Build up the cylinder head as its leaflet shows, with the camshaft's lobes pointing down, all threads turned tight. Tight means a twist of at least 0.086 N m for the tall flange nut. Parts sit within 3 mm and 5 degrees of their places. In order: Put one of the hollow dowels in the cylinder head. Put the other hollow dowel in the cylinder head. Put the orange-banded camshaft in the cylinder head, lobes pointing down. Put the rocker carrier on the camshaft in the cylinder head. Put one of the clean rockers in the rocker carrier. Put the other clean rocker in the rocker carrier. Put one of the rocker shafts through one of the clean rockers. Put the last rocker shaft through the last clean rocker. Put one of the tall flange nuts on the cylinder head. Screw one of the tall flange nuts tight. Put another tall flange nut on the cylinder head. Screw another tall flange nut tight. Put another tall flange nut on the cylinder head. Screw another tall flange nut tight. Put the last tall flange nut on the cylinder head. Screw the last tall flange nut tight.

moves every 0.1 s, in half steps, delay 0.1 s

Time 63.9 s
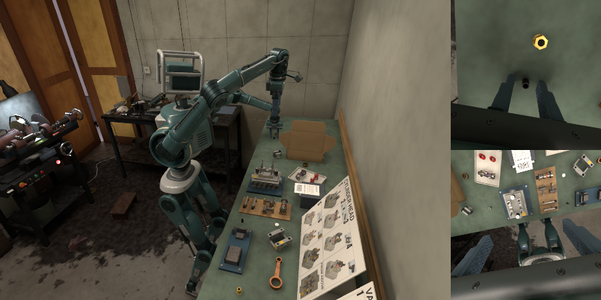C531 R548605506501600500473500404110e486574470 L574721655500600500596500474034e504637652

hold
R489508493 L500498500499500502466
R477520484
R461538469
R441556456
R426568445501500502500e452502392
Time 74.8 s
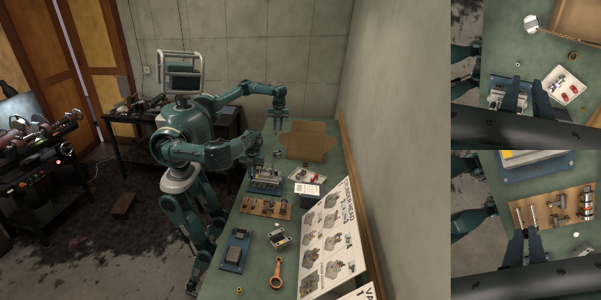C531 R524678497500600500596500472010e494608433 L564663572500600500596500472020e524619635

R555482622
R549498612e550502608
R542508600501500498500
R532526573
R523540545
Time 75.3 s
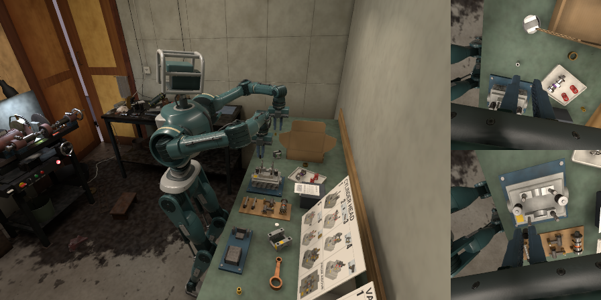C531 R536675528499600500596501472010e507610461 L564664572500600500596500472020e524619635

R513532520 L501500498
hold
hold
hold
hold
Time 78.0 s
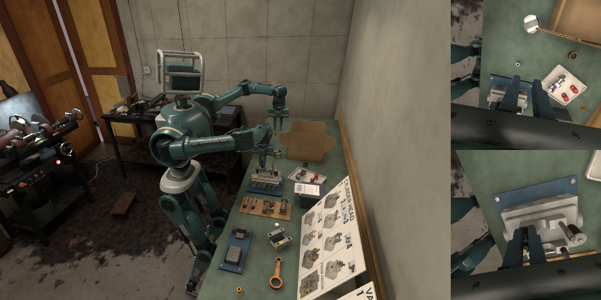C531 R538696533500600500596500472010e510621466 L564664572500600500596500472020e524619635

R500508500
hold
hold
R500500500500500500510
hold
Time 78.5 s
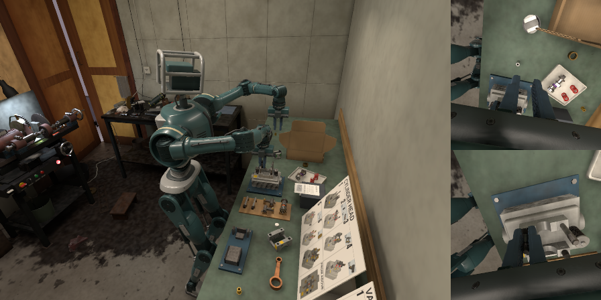C531 R538697533500600500596500472013e510621466 L564664572500600500596500472020e524619635

hold
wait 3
R500498500
R500486500
R500470500
R500446500
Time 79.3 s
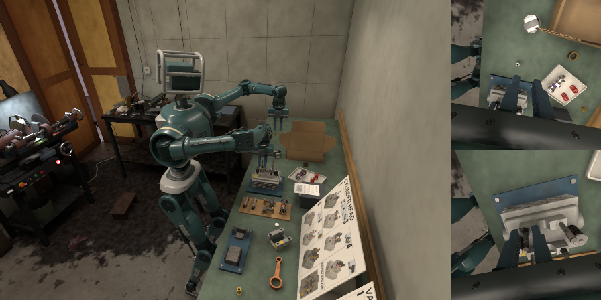C531 R538694533500600500596500471020e510620466 L564664572500600500596500472020e524619635

R501430498e491460494
R503442490500494500500
R507466481500486500500
R515484458500468500500
R522496431500448500540
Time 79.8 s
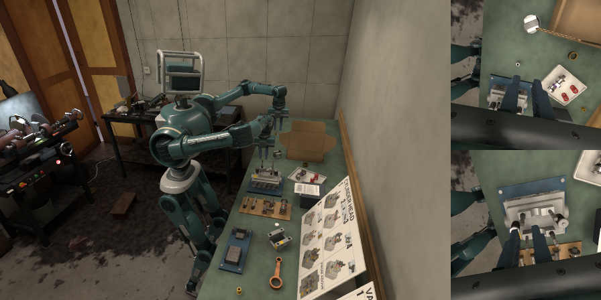C531 R540681528501600500599499484020e508614461 L564664572500600500596500472020e524619635

R527502406499428502540e484512429
R531502390501416502540e477510424
R535504385502410501540
R535512383500408500540
R535532385500410500540
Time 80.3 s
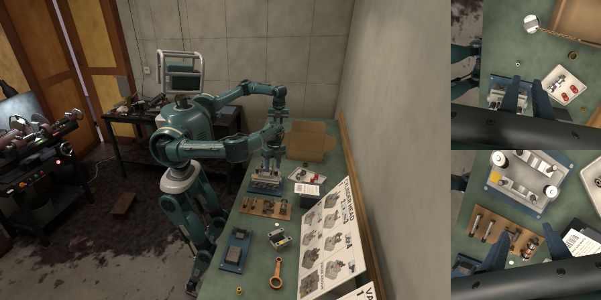C531 R549683498500600500581500559061e502618440 L564664572500600500596500472020e524619635

R533556391500414500540e476536450
R529576406500424500534e484540467
R522584425500440500500e489542479
R514568454499462498500e495538488
R508544479499482498500e499522498
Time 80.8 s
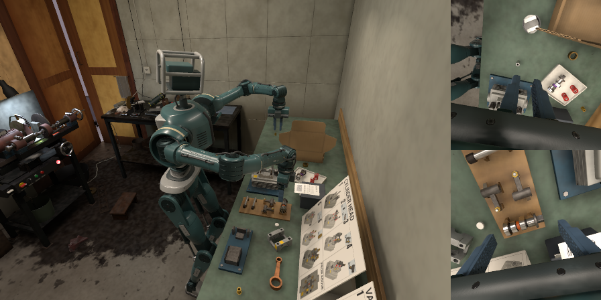C531 R557701475500600500532500595104e498630432 L564664572500600500596500472020e524619635

R502520492500494500500e500508500
R501506498500498500500e500502500
hold
hold
R501506502
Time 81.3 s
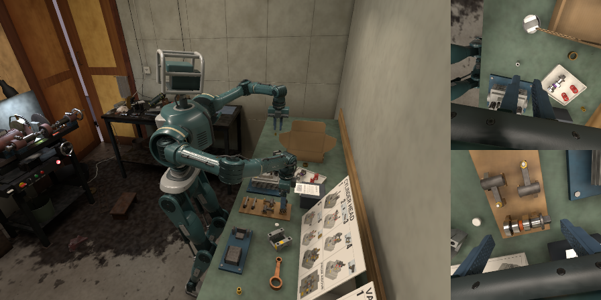C531 R557704474500600500529500596104e498631432 L564663572500600500596500472020e524619635

R503514503
R503526503500498500500
R503536503
R501536502
R500528500
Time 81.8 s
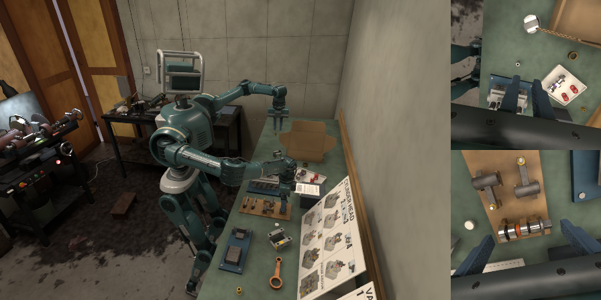C531 R558711475500600500528500596104e499635433 L564664572500600500596500472020e524619635

R498516499
R500506500
hold
hold
R500500500500500500460
R500500500500500500460
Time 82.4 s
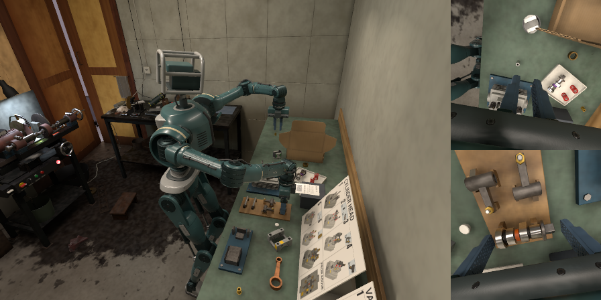C531 R558713475500600500528500596099e499636434 L564664572500600500596500472020e524619635

R500500500500500500460
R500500500500500500460
R500500500500500500490
R500500500500500500490
R500498500500500500490
R500488500
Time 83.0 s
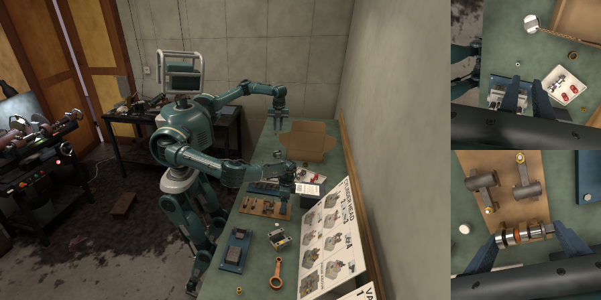C531 R558713475500600500528500596084e499636434 L564664572500600500596500472020e524619635

R499472502
R499444512
R495420528
R488400555e507446512
R480392584e517438531
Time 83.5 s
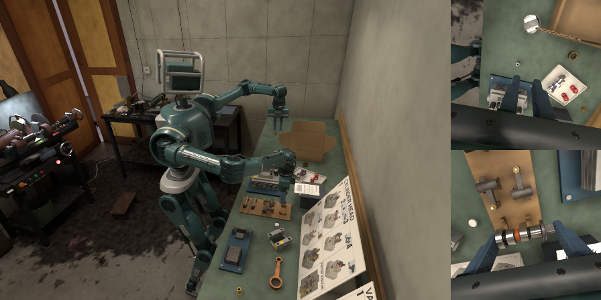C531 R556696481500600500528500596084e499628434 L564663572500600500596500472020e524619635

R473398609e523446547
R469412624e527452563
R470436629e530462576
R471462625500502500500e528478580
R474494607e524494573
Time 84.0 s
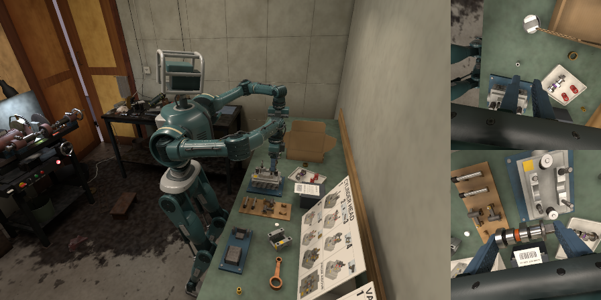C531 R547676514500600499529501596084e506616452 L564663572500600500596500472020e524619635

R480518582e518506558
R487528550
R493524525
R497514510
hold
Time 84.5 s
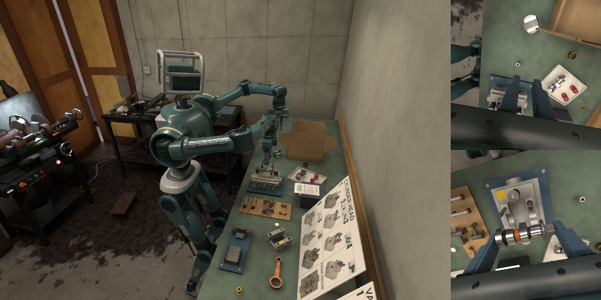C531 R544682527500600500529500596084e509618461 L564664572500600500596500472020e524619635

hold
hold
R501506498
R501516498501498498500
R500528500
R500536500
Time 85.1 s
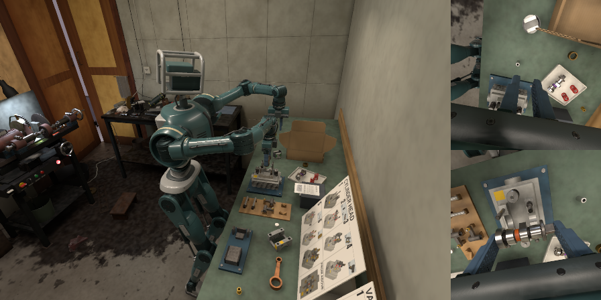C531 R544685527501600500528500596084e509620461 L564664572500600500596500472020e524619635

R500540500
R500538500
R500528500
R500516500
R500512500
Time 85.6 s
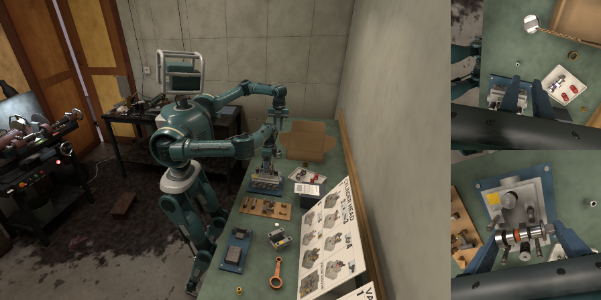C531 R544694527501600500528500596084e510626461 L564664572500600500596500472020e524619635

R500510500e501496504
Re501494504
hold
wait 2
R500500500
R500504500
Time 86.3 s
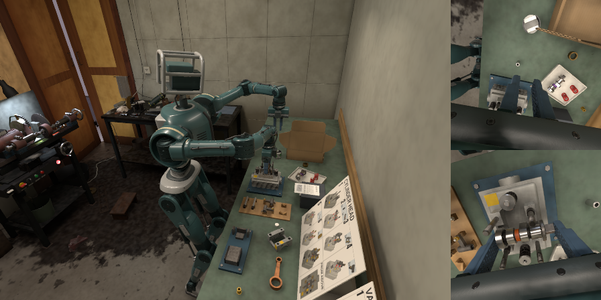C531 R544696527501600500528500596084e510626462 L564664572500600500596500472020e524619635

R500508500
R500510500
R500508500
R502506499
hold
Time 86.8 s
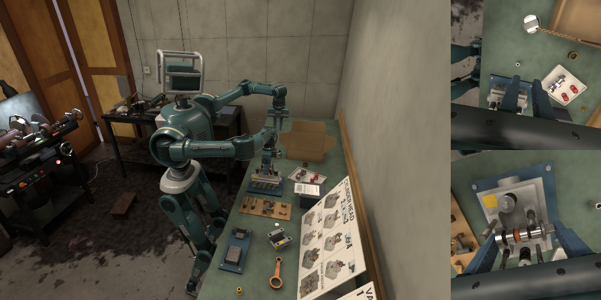C531 R544698527501600500528500596084e510627462 L564664572500600500596500472020e524619635

R502500499
hold
hold
R502500499500500500510
R502500499500500500509
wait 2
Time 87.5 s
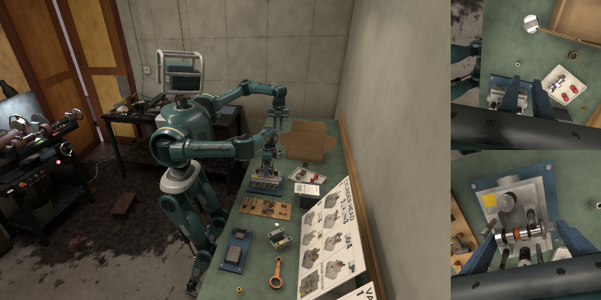C531 R545698527501600500528500596093e510627462 L564664572500600500596500472020e524619635

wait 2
R500494500
R500482500
R500458500
R500432500
R501424498500502500500
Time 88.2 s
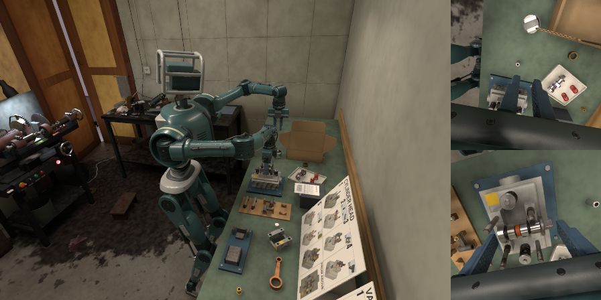C531 R545692527501600500528500596093e509623461 L564664572500600500596500472020e524619635

R500434492500504500500e493458494
R500458475500516500500e491472479
R499482450500536500500e487486457
R499498419500556500500e478490434
R499502394500572500500e468492417
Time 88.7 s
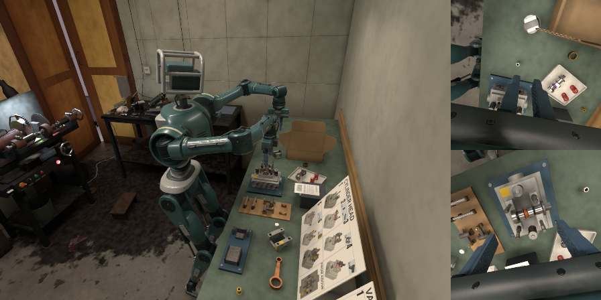C531 R544679519501600500547499588093e506616451 L564664572500600500596500472020e524619635

R499500380499584502500e458490410
R499500371499590502500e451490412
R497500371499590502500e445492417
R497500371498590501500e443496425
R498502373498590499500e443500433
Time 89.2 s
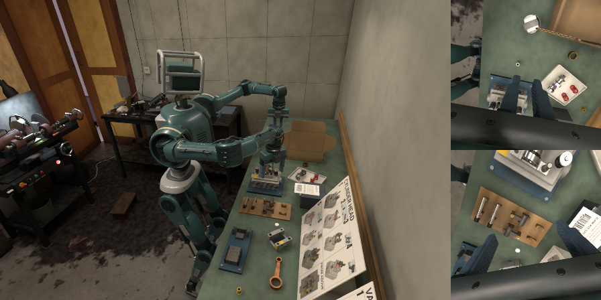C531 R544679484500600500597499525093e492614427 L564664572500600500596500472020e524619635

R498506373498590499500e442502439
R497518371499590502500e444508446
R499538371499590502500e448518453
R498564375498586499500e460532463
R498588382498582499500e470540471
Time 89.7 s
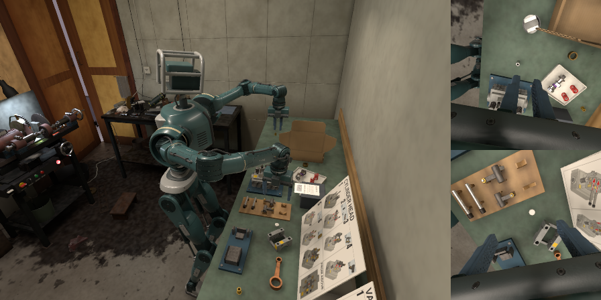C531 R544686448500600500582500442093e478618413 L564664572500600500596500472020e524619635

R497592400500568500500e480542480
R499580427498550499500e490538489
R501556457498530499500e499522498
R500530484500512500500
R501512498500504500500
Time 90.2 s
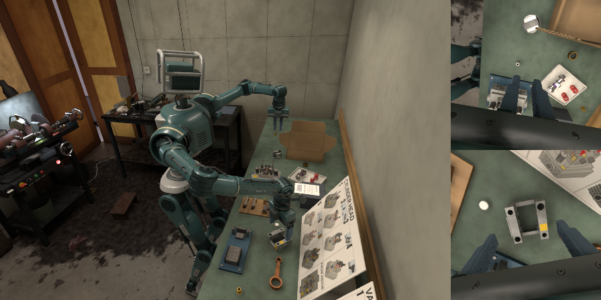C531 R544706427500600500544500410093e475627410 L564664572500600500596500472020e524619635

hold
hold
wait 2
R502506501
R502514501
R499526502
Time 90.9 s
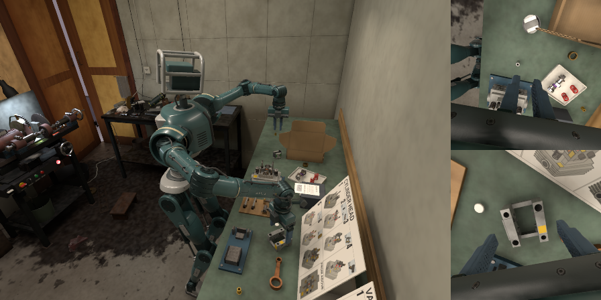C531 R545708428500600500543500410093e476628411 L564664572500600500596500472020e524619635

R499536502
R500534500
R501526498
R500514500
hold
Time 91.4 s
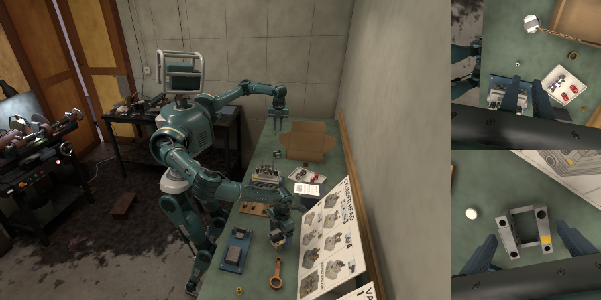C531 R545716428500600500543500410093e477631412 L564664572500600500596500472020e524619635

hold
R500500500
hold
hold
R500500500500500500460
R500500500500500500460
R500500500500500500460
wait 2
R500500500500500500460
R500500500500500500460
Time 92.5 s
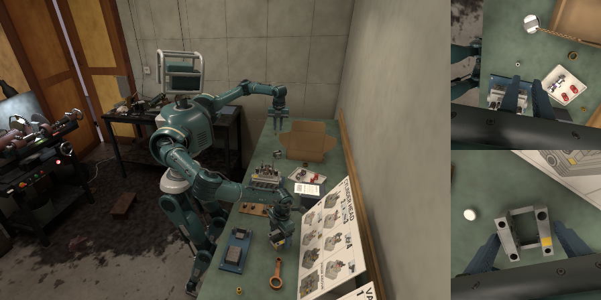C531 R545716428500600500543500410076e477631412 L564664572500600500596500472020e524619635

R500500500500500500460
R500500500500500500490
R500500500500500500490
R500494500500500500490
R500482500
R500460506
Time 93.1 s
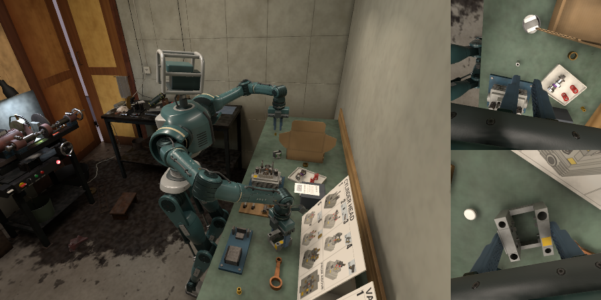C531 R545714428500600500544500410070e477631411 L564664572500600500596500472020e524619635

R501434519500504500500
R501410542500510500500e496452501
R500394570500516500500e506442510
R501390599500520500500e516446519
R501392620500526500500e529442532
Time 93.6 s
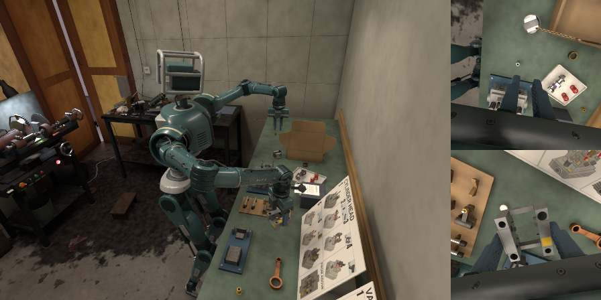C531 R544690443501600500533500406070e477618413 L564664572500600500596500472020e524619635

R499406630499528502500
R500426634499530502500
R500450634500530500500e552464561
R499474636500530500500e554470570
R500490634501530498500e554478576
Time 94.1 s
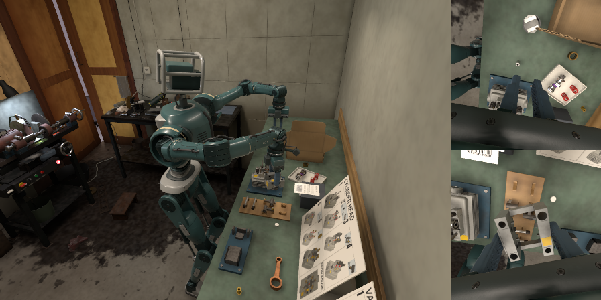C531 R543672480500600499505499400070e490606429 L564664572500600500596500472020e524619635

R500498634501530498500e552484584
R500500632502530501500e550488592
R501500629502530501500e543494594
R499508614501526498500e535500586
R499526589501520498500e529512572
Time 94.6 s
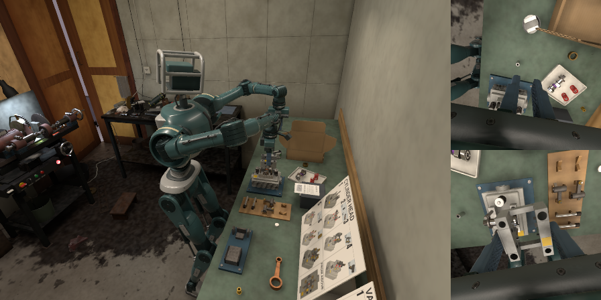C531 R543673516500600499478499402070e503604454 L564664572500600500596500472020e524619635

R501532558502512501500e518516548
R501524529500506500500
R500510508
R499504502
hold
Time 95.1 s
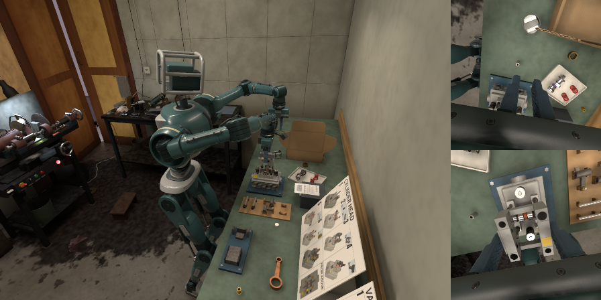C531 R543678525500600499472500404070e506606462 L564663572500600500596500472020e524619635

hold
hold
R501504496502500501500
R503510497504502501500
R502512499
R502512501
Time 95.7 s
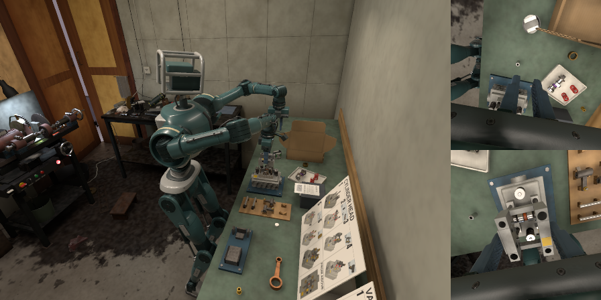C531 R543680524500600501471501404070e506608461 L564664572500600500596500472020e524619635

R502510501
R500506500
hold
R500500500
R500500500
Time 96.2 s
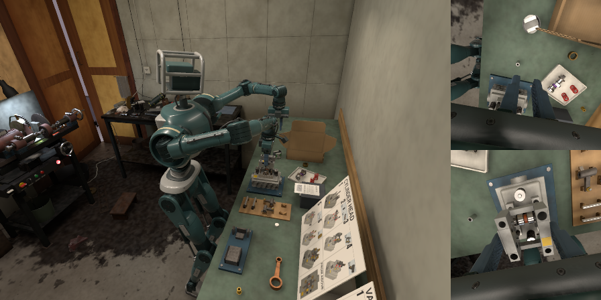C531 R543682524500600501471501404070e506609461 L564664572500600500596500472020e524619635

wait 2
R500504500
R500510500
R500520500
R500526500
R500524500
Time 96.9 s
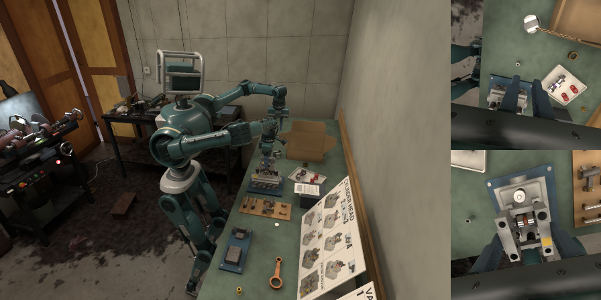C531 R543686524500600501471501404070e507611461 L564664572500600500596500472020e524619635

R500520500
R500516500
R500510500
hold
hold
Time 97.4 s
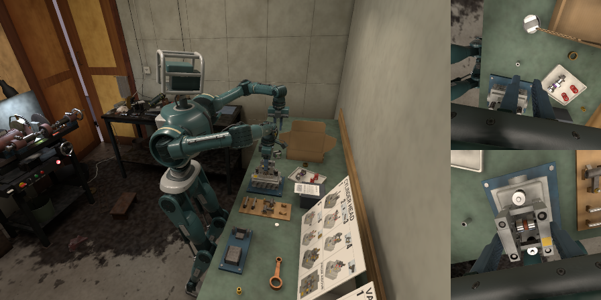C531 R543690524500600501471501404070e508613461 L564663572500600500596500472020e524619635

hold
R499504498
R499502498
R501502498
hold
R502502499
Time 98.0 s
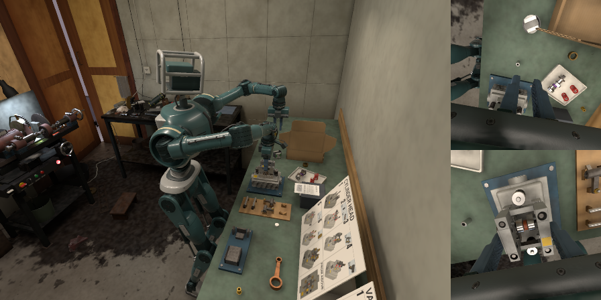C531 R543690524500600501471501404070e508613461 L564664572500600500596500472020e524619635

R502502501
hold
R499502502
hold
R498502499
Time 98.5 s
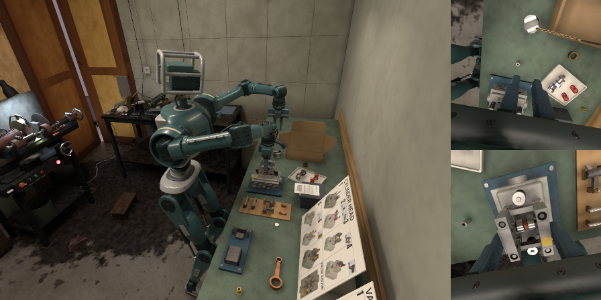C531 R543690524500600501471501404070e508613462 L564664572500600500596500472020e524619635

hold
hold
R499502498
hold
hold
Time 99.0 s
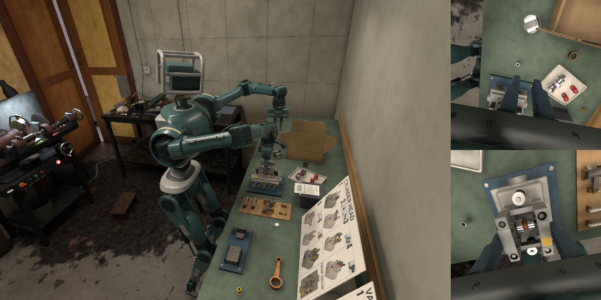C531 R543690524500600501471501404070e508613461 L564664572500600500596500472020e524619635

R500504500
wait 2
R501502498
R499502498
R501502496502498501500
R502502499
R502502499500502500500
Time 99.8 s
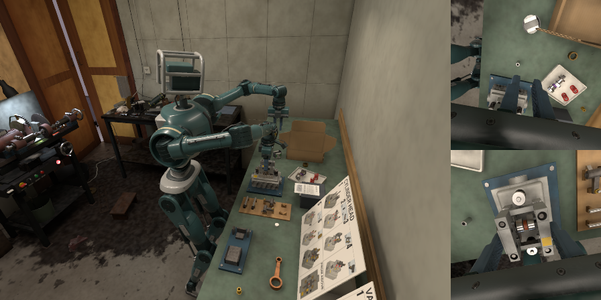C531 R543690524500600501472501404070e508613461 L564663572500600500596500472020e524619635

R504502501
R501502502
hold
R498502501500498500500e499494502
hold
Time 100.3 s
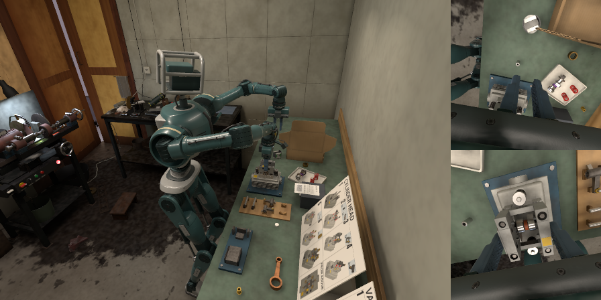C531 R543690524500600501472501404070e508613461 L564663572500600500596500472020e524619635

R498502499500500500500
R499500498500504500500
R499498496500502500500
R501498496
hold
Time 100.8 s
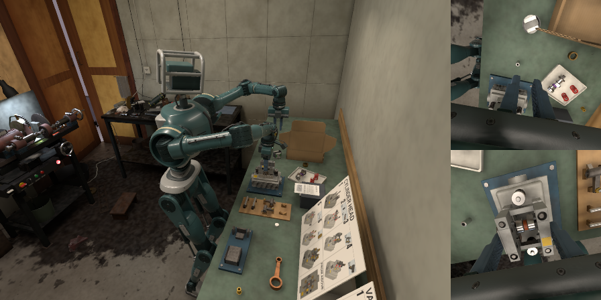C531 R543690524500600501471501404070e508613461 L564664572500600500596500472020e524619635

R502500501500500500500
hold
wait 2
R500500500
R500504500
R500508500
